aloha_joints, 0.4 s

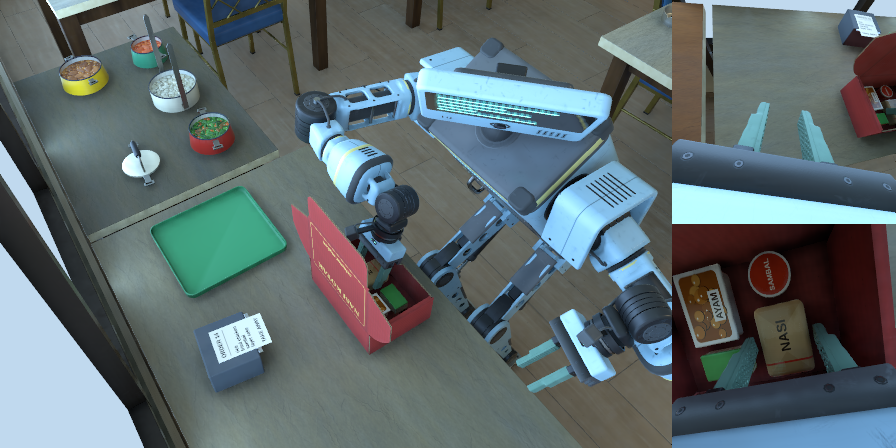R joints 132 16 -94 114 -104 89 98, 471 -10 39, 33 -1 -95, 0 -100 1, 67. L joints 35 70 46 130 -90 88 12, 437 418 224, 72 -26 -64, -33 -94 1, 35. Torso joints 267. Base. Camera 934 620 1175, -33 -54 -78, -84 54 -2
[0.615, 1.214, 0.798, 2.267, -1.565, 1.544, 0.210, 0.32, 2.299, 0.282, -1.635, 1.989, -1.818, 1.551, 1.714, 0.61, 0.267, 0.000, 0.000, 0.000]

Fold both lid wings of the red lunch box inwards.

[0.615, 1.213, 0.799, 2.267, -1.564, 1.545, 0.210, 0.32, 2.324, 0.284, -1.605, 1.986, -1.780, 1.574, 1.703, 0.61, 0.267, 0.000, 0.000, 0.000]
